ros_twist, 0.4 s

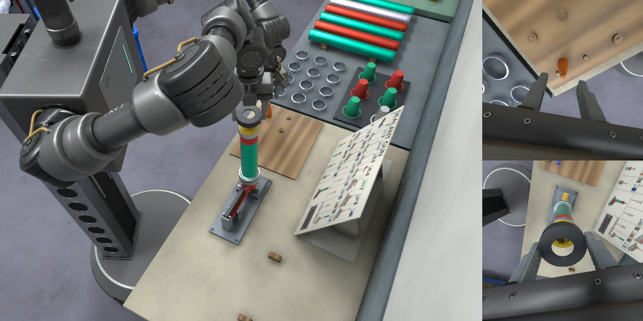R 449 -34 382, 0 1 -100, 100 8 0, 65. L 512 308 100, 0 0 -100, -94 -34 0, 44. Base. Camera 472 -694 1109, -4 58 -82, 100 4 -2

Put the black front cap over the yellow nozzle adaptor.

right_twist: {linear: {x: 0.002, y: -0.004, z: -0.081}, angular: {x: 0.00, y: 0.00, z: 0.00}}
right_gripper: {position: 0.057}
left_twist: {linear: {x: 0.000, y: 0.000, z: 0.000}, angular: {x: 0.00, y: 0.00, z: 0.00}}
left_gripper: {position: 0.044}
cmd_vel: {linear: {x: 0.000, y: 0.000}, angular: {z: 0.000}}
